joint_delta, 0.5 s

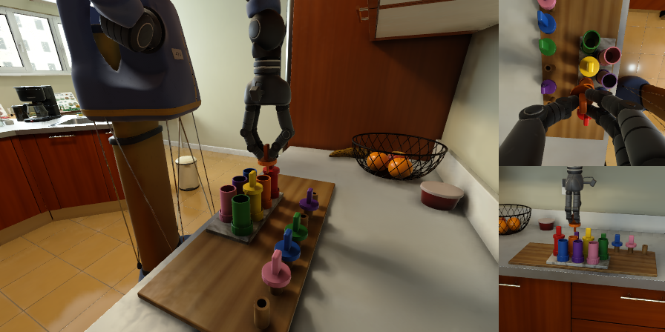R joints -30 125 8 123 -51 10 -23, 573 -518 189, 1 -1 -100, -95 30 -2, 7, tips 0 -15 176, 15 15 178, -15 15 178. Torso joints 844. Base. Camera 616 -1074 365, -15 92 -37, 99 15 -2

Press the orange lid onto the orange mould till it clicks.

R453496507504521469508493t500505498i500496499m500496499 B500500500
